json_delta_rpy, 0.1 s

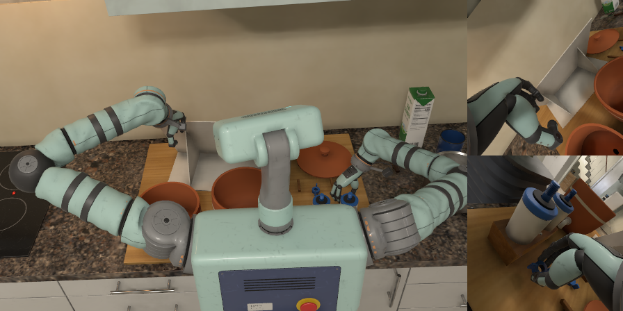R 428 -238 55, -10 -3 -99, -26 96 0, 19, tips 13 23 105, 18 54 105, 3 55 105. L 412 237 345, 0 0 -100, -97 25 0, 26, tips 14 -13 90, 13 -65 91, 5 -36 62. Base. Camera -557 34 1127, 75 5 -66, 0 -100 -7

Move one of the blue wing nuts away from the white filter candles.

{"right": {"position": {"x": 6.1, "y": -5.2, "z": -1.2}, "rotation": {"roll": 0.0, "pitch": 0.1, "yaw": -3.9}, "grip": 0.05}}
